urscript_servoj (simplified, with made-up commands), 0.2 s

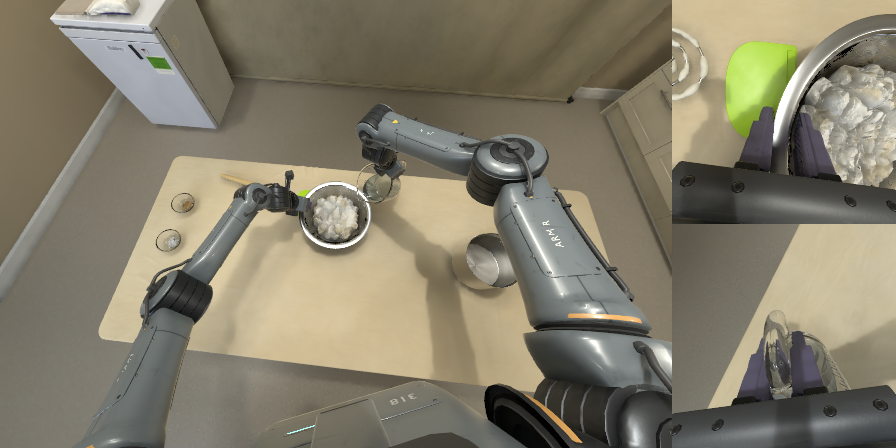R joints 81 21 -105 57 -84 -27 25, 610 -328 943, 14 -52 -84, -96 -26 0, 18. L joints 50 11 -62 54 -49 -28 -106, 613 12 835, 29 -34 -89, -50 -85 16, 24. Torso joints 506. Base. Camera 214 -13 1613, 35 -9 -93, -24 -97 0
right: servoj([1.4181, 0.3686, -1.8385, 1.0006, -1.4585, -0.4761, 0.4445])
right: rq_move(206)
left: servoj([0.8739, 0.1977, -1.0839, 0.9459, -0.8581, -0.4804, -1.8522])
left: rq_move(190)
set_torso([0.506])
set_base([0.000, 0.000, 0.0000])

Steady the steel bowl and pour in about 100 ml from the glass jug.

right: servoj([1.4497, 0.3413, -1.9038, 1.0159, -1.4656, -0.4497, 0.4952])
right: rq_move(255)
left: servoj([0.8756, 0.1915, -1.0855, 0.9401, -0.8512, -0.4900, -1.8469])
left: rq_move(255)
set_torso([0.507])
set_base([0.000, 0.000, -0.0001])
